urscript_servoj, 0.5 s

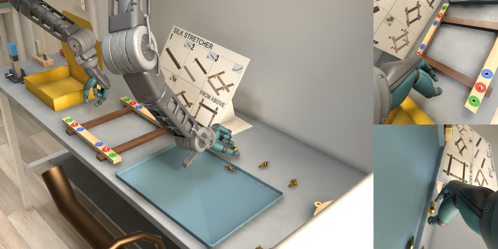R joints -31 37 -21 75 14 30 -58, 290 -366 817, 79 -29 -54, 35 93 1, 29, tips 15 16 124, 15 77 125, 6 44 74, -10 40 66. L joints -48 24 -45 112 -30 -55 41, -8 79 863, -40 14 -90, -85 31 43, 10, tips 15 -29 124, 16 -64 125, 6 -43 74, -10 -40 66. Torso joints 689. Base. Camera -451 -1297 1599, 45 74 -51, 85 -52 0
servoj([-0.5371, 0.6373, -0.3661, 1.3077, 0.2527, 0.5257, -1.0133]) # right
rq_move(178) # right
set_thumb([0.015, 0.016, 0.124]) # right
set_index([0.015, 0.077, 0.125]) # right
set_middle([0.006, 0.044, 0.074]) # right
set_ring([-0.010, 0.040, 0.066]) # right
servoj([-0.8293, 0.4167, -0.7940, 1.9559, -0.5232, -0.9669, 0.7112]) # left
rq_move(228) # left
set_thumb([0.015, -0.029, 0.124]) # left
set_index([0.016, -0.064, 0.125]) # left
set_middle([0.006, -0.043, 0.074]) # left
set_ring([-0.010, -0.040, 0.066]) # left
set_torso([0.689])
set_base([0.000, 0.000, 0.0000])

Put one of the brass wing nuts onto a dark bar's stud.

servoj([-0.5117, 0.6247, -0.3840, 1.2606, 0.2444, 0.5574, -1.0030]) # right
rq_move(209) # right
set_thumb([0.015, 0.024, 0.124]) # right
set_index([0.014, 0.069, 0.125]) # right
set_middle([0.006, 0.043, 0.074]) # right
set_ring([-0.010, 0.040, 0.067]) # right
set_index([0.015, -0.064, 0.126]) # left
set_ring([-0.009, -0.040, 0.066]) # left
